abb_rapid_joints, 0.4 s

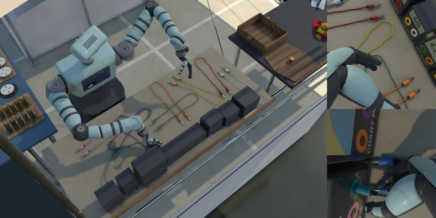R joints 94 27 -81 83 -150 73 13, 633 72 42, 71 62 -33, 0 -47 -88, 19, tips 13 18 105, 13 61 105, 5 37 62. L joints 81 132 -69 124 -80 56 -77, 438 421 218, 56 -66 -50, -17 -68 71, 81, tips 13 10 103, 18 -89 104, 3 -90 105. Torso joints 170. Base. Camera 1291 -337 1628, -44 31 -84, 61 79 -3
T_ROB_R: MoveAbsJ [93.9,27.2,-80.9,83.3,-149.8,72.7,13.5], vmax, fine, tool0;
T_ROB_R: g_MoveTo 18.8;
T_ROB_R: Set_thumb [12.7,17.7,104.7];
T_ROB_R: Set_index [12.8,61.5,105.0];
T_ROB_R: Set_middle [5.2,36.9,61.7];
T_ROB_L: MoveAbsJ [80.7,132.3,-68.9,123.5,-80.4,56.2,-76.7], vmax, fine, tool0;
T_ROB_L: g_MoveTo 80.6;
T_ROB_L: Set_thumb [12.7,10.3,103.3];
T_ROB_L: Set_index [17.8,-89.1,104.2];
T_ROB_L: Set_middle [3.5,-89.6,105.2];
Set_torso [169.8];
Set_base [0.0,0.0,0.0];

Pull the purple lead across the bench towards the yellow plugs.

T_ROB_R: MoveAbsJ [94.4,30.0,-81.3,89.5,-151.2,75.2,15.7], vmax, fine, tool0;
T_ROB_R: g_MoveTo 18.7;
T_ROB_R: Set_thumb [12.8,17.9,104.7];
T_ROB_R: Set_index [13.1,61.1,105.7];
T_ROB_R: Set_middle [5.2,36.9,62.0];
T_ROB_L: MoveAbsJ [80.7,132.3,-68.8,123.5,-80.5,56.2,-76.6], vmax, fine, tool0;
Set_base [0.0,0.1,0.0];
